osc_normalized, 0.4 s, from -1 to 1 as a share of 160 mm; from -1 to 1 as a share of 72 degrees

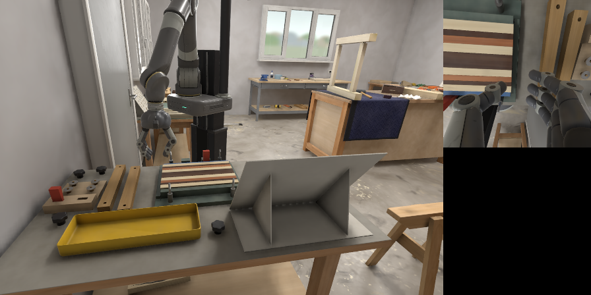R 451 267 979, 6 1 -100, 81 -59 4, 42, tips 0 -34 176, 30 31 178, 0 31 178, -30 31 178. Base. Camera 908 1037 1353, -69 -62 -37, -68 73 3

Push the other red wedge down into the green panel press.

[0.611, -0.148, -0.008, -0.012, 0.000, -0.002, 0.44, 0.000, 0.000, 0.000, 0.000, 0.000, 0.000, 0.000, 0.000, 0.000, 0.000, 0.000, 0.000, 0.000, 0.000, 0.000]
